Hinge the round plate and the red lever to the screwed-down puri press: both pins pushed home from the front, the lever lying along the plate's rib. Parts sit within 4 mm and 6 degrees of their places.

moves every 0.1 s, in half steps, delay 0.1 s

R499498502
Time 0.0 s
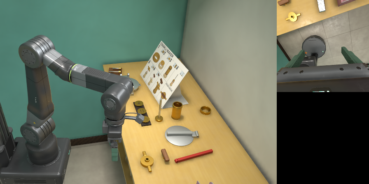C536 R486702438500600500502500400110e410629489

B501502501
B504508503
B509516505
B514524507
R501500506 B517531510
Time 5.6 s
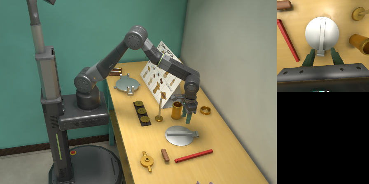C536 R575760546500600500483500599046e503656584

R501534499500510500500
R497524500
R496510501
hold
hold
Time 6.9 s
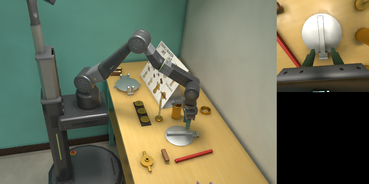C536 R576768546500600500494500600046e506660582

R494524500
R496542499497502500500
R497554500497502500500
R499550501500502500500
R497540500
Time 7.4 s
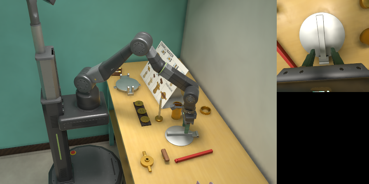C536 R576777545500600499496501600046e510664582

R497528500
R496520501
R499508501
hold
hold
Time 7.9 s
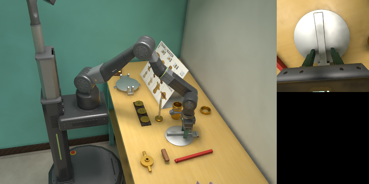C536 R575785545500600500496500600046e513667581

R499498501500500500460
R499498501500500500460
R497498500500500500460
R496498501499500499460
R497498503499500499477
hold
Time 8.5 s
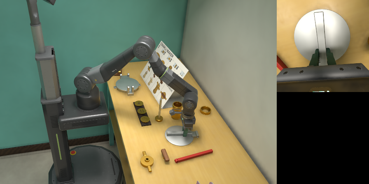C536 R575785545500600499496501600020e513667581

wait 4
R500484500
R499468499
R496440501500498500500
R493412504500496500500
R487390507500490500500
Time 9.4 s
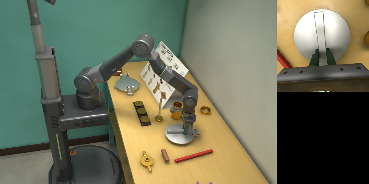C536 R575779545500600499495501600020e510664581

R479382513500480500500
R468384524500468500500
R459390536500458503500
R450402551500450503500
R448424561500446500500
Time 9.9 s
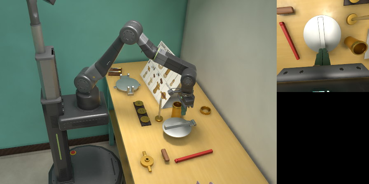C536 R569748550500600499472501596000e494648587

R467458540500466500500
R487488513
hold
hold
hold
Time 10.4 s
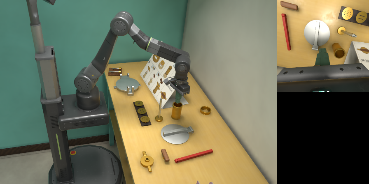C536 R562738558501600499448501586000e484641592

R499508499500504500540
R503524494500510500540
R511548486500518500540
R518570479500524500540
R522584474500524500536
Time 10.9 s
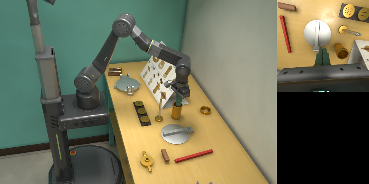C536 R563744557500600499455501589011e488643591

R522590474501522499500
R518580481501514499500
R510562490499508499500
R503542497
R499526501
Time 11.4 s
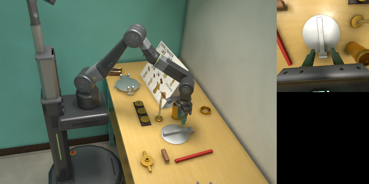C536 R569766551500600500471500596047e501654586

R499510501
hold
R497498500
hold
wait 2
R499508501
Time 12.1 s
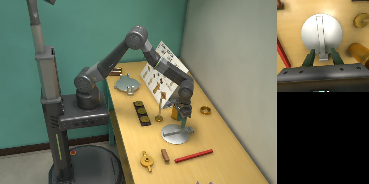C536 R569770551500600500471501596047e503656585

R500520500
R499538499501500501500
R499548499
R500546500
R499536501
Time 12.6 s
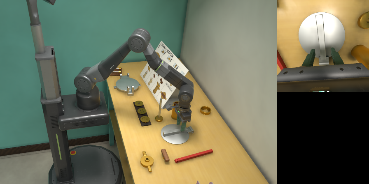C536 R569778550499600500471500596047e507660584

R496526501
R496516501
hold
R499500501
R499498501500498500460
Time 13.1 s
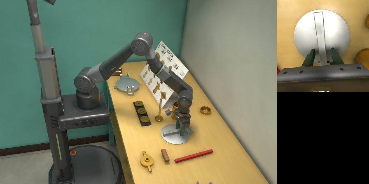C536 R569785550499600500471500596047e510663583

R499498501500498500460
R499498501499500499460
hold
R497498503500500500460
R499498501500500500477
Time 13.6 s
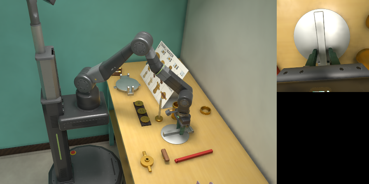C536 R570785550500600500471500596023e510663583

hold
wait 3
R497486500
R496468501
R496436501
R494408503500498500500
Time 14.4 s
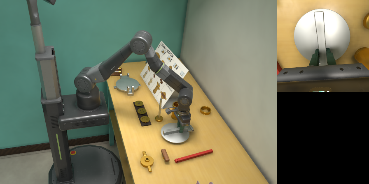C536 R569781550500600500471500596020e508662583

R490388504500492500500
R483378509500486500500
R475376517500480500500
R465382527499474501500
R454394544499468501500
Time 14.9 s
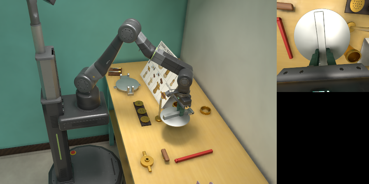C536 R565750553500600500459500591020e494648588

R443408561500460500500
R434430579500456500500
R430450591500454503500
R430472600500456503500
R430488603500458500500
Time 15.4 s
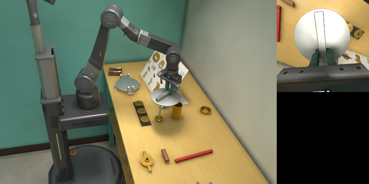C536 R549731573500600500426500568020e471634598

R432502604500460500500
R432510604501462501500
R433518605501464501500
R435522604500466500500
R436526605500468500500
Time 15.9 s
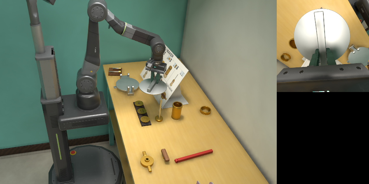C536 R530734602500600500407500537020e452629606

R438528604500470500500
R439532603501470501500
R439534603501472501500
R439536603500474500500
R440538601500474500500
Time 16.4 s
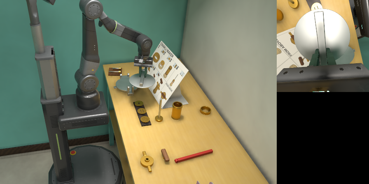C536 R513743630500600500400501509020e443628610

R440542601501476501500
R440542601501476501500
R440544598500478500500
R442546594500480500500
R447550585501482501500
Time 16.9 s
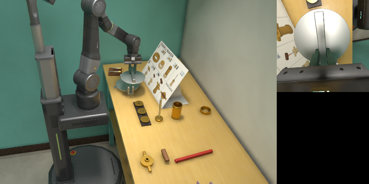C536 R497756658501600499401501486020e445629619

R454550573501484501500
R468548550500490500500
R482544527500496500500
R493534510
R497522500
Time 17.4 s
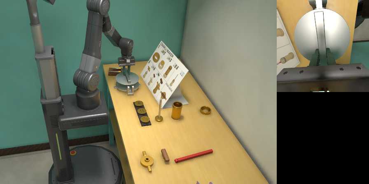C536 R488770672500600500403500476020e449633636

R500510497
hold
hold
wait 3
R500498494
hold
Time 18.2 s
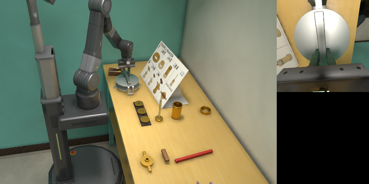C536 R488772672500600500403500477020e451635639

R500496497
hold
hold
R500502494
R501506493499498499500
R503506494
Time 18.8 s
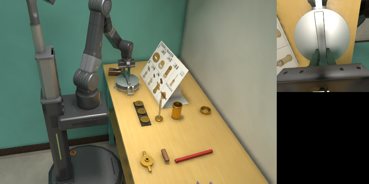C536 R488773672500600500403500477020e452635640

R503504497
R503502497
R504500499
hold
R503498500
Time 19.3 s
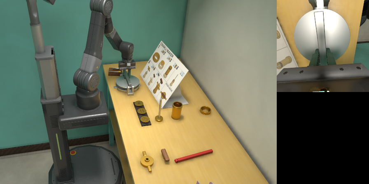C536 R489775671500600500403500475020e453636642

R499504499
R496510499
R497520497
R499526499
R499514499
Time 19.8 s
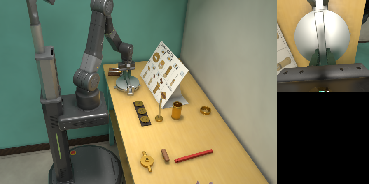C536 R489777671501600500403501476020e454637644

R499502499
R499500499503500500500
hold
hold
R500502497503500500514
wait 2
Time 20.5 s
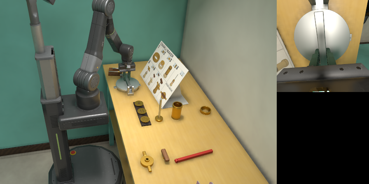C536 R489779671500600498403500475020e455638646

hold
R499498499
hold
hold
hold
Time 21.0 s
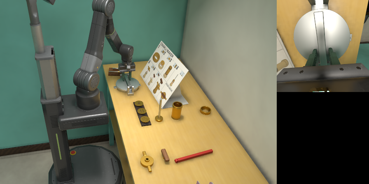C536 R489780671500600499403500476034e455638646

R501488499
R501474499
R499458499
R499450499500500500506
R499458501500496500500
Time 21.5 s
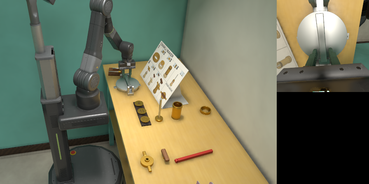C536 R489773671500600500403500476034e453636641

R497470509500490500500
R495476520500476500500
R490476530500462500500
R483478540500450500500
R476482547500440500500
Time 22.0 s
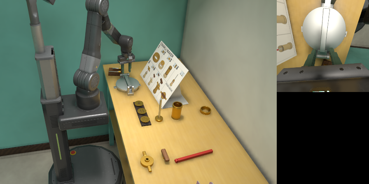C536 R487765677501600500411500454040e448633636

R474488550500434500500
R472492551500432500500
R468496553499434501500
R468502553500436503500
R469508551501438501500
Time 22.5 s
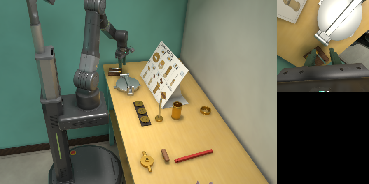C536 R479763692501600499456500410040e444634640

R474512547500444500500
R478514540500454500500
R485516533501464501500
R492516520501476501500
R496518510500488500500
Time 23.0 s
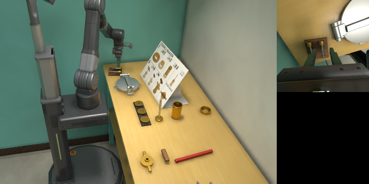C536 R473767703500600500500500400040e443638650

R499518504
R499516501501498501500
R500510497
hold
hold
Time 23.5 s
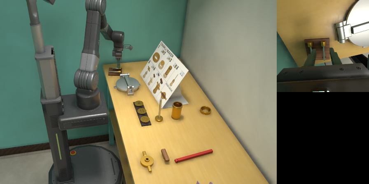C536 R473771704500600500504500400040e444640654

hold
R506506497501502499500
R511516497501504499500
R513532496
R510544496500502500500
R504544496
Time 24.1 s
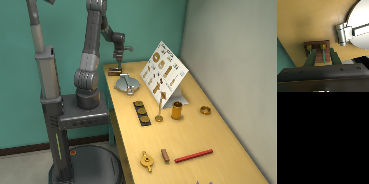C536 R475775704500600500502500400040e445642657

R501534499
R500524500
R499518499
hold
R500500497
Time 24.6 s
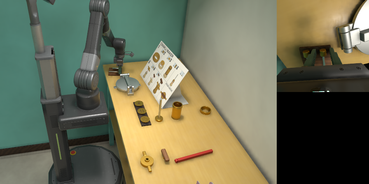C536 R475784704500600500501500400040e447646664

R500498497500500500460
hold
hold
hold
hold
hold
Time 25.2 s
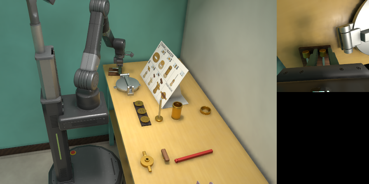C536 R475784704500600500501500400019e447647664

hold
hold
R500486497
R500472497
R499466499
R499468499500494500500
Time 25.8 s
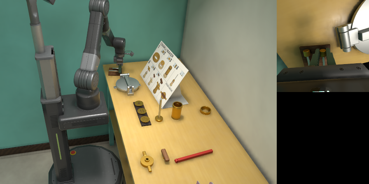C536 R475781704500600500501500400019e447645661

R497472494500482500500
R494478489500468500500
R490482485500452500500
R487482482500438500500
R484484479500432500500
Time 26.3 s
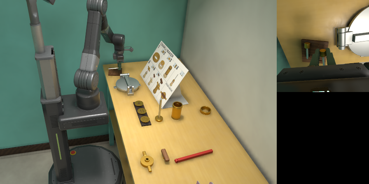C536 R474775702500600500526500403019e445641655

R484486479500432500500
R486490480499432501500
R484490482499430501500
R483492480500430500500
R481492479500430500500
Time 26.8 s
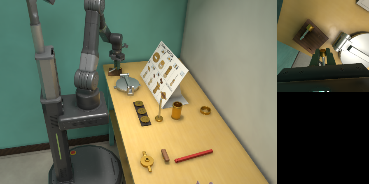C536 R470771697500600500580500440019e442638650

R483494480500430500500
R483496480500430500500
R483496480500430500500
R483496480500430500500
R481498482499430499500
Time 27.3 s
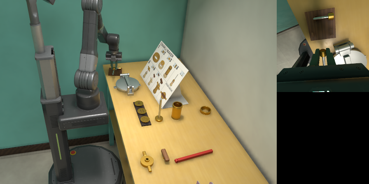C536 R465770692500600500600500504019e439635645

R483500483499430499500
R483502483500430500500
R483502483501430501500
R481502482500430500500
R481504482500430500500
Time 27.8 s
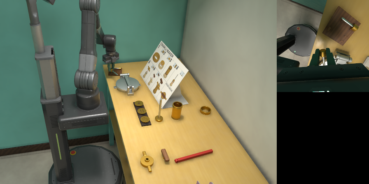C536 R460770688500600500575500566019e437634642

R481506482500430500500
R483506483500430500500
R481508485500432500500
R483510486500434500500
R487510487500442500500
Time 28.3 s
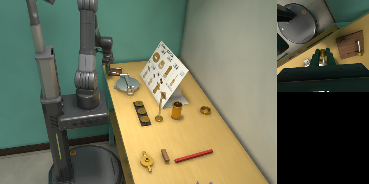C536 R454773683500600500517500598019e435634641

R489510489500452500500
R491512492500466500500
R496514493500480500500
R503522497
R510530501500498500500
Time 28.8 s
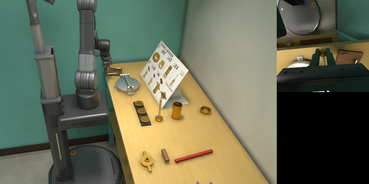C536 R452776681500600500477500597019e433635644

R516524501
R518510501
R511502500
hold
hold
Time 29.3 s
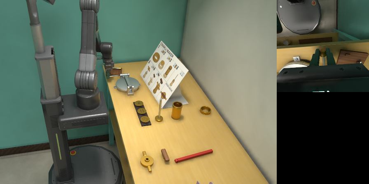C536 R455781682500600500476500597019e436637650

R507498499
R514498500
R516498501499498501500
R513498501
R507498499500500500500
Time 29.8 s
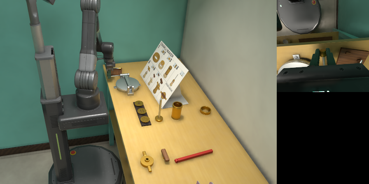C536 R457781682500600499476500597019e437638651

R501498499
hold
hold
R507498499
R516498501
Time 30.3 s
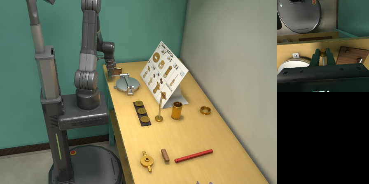C536 R458781682500600499476501597019e438638651

R520500503
R524500504
R533498507
R537498508
R537498508
